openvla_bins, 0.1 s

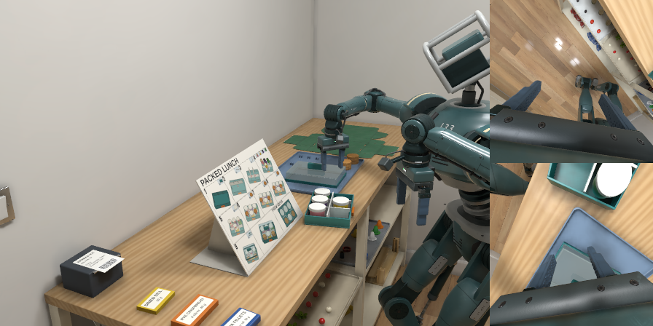R 334 12 1875, 3 94 34, -94 14 -30, 61. L 411 115 1217, 3 94 34, -10 -34 94, 110. Base. Camera 751, -3 -94 -34

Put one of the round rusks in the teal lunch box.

134 122 144 127 127 128 141 128 128 128 128 128 128 255 128 128 128
